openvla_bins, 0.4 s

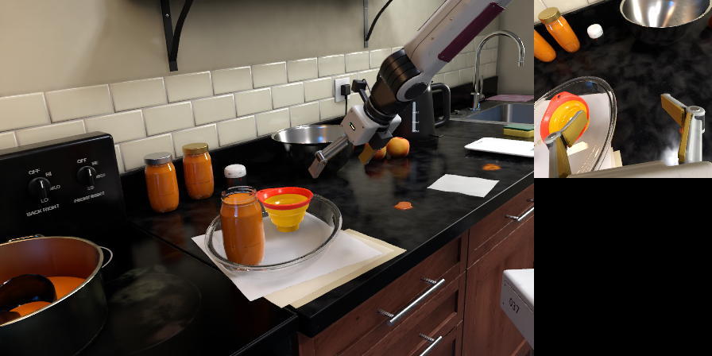R 162 -26 1024, -31 57 76, 84 -21 50, 136. Camera 409, -7 -95 -30

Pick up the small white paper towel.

194 121 164 127 171 141 170
